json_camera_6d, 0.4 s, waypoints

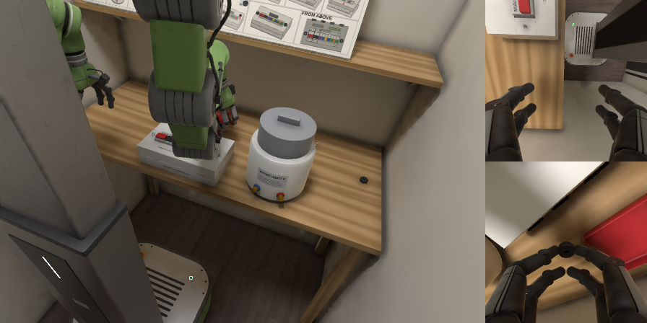R -60 -137 1001, 10 68 73, -56 -57 61, 20, tips 19 -17 146, 18 19 146, -18 8 143, -18 -9 143. L -437 -143 811, -9 73 68, -34 62 -71, 99, tips 18 58 147, 18 -58 147, -18 -57 147, -18 58 146. Base. Camera 1442, 8 -73 -68
{"right": {"position": [-0.060, -0.137, 1.001], "rotation": [-0.823, 0.468, -0.321, -0.558, -0.567, 0.606], "gripper": 0.020, "thumb": [0.019, -0.017, 0.146], "index": [0.018, 0.019, 0.146], "middle": [-0.018, 0.008, 0.143], "ring": [-0.018, -0.009, 0.143]}, "left": {"position": [-0.437, -0.143, 0.811], "rotation": [0.935, 0.296, -0.195, -0.343, 0.620, -0.706], "gripper": 0.099, "thumb": [0.018, 0.058, 0.147], "index": [0.018, -0.058, 0.147], "middle": [-0.018, -0.057, 0.147], "ring": [-0.018, 0.058, 0.146]}, "base": [0.000, 0.000, 0.000]}

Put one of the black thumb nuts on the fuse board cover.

{"right": {"position": [-0.129, -0.149, 0.959], "rotation": [-0.250, 0.708, -0.660, -0.968, -0.190, 0.163], "gripper": 0.004, "thumb": [0.019, -0.006, 0.143], "index": [0.018, 0.003, 0.141], "middle": [-0.018, 0.003, 0.141], "ring": [-0.018, -0.003, 0.141]}, "left": {"position": [-0.437, -0.143, 0.811], "rotation": [0.935, 0.296, -0.195, -0.343, 0.620, -0.705], "gripper": 0.099, "thumb": [0.018, 0.058, 0.147], "index": [0.018, -0.057, 0.147], "middle": [-0.018, -0.057, 0.146], "ring": [-0.018, 0.058, 0.146]}, "base": [0.000, 0.000, 0.000]}
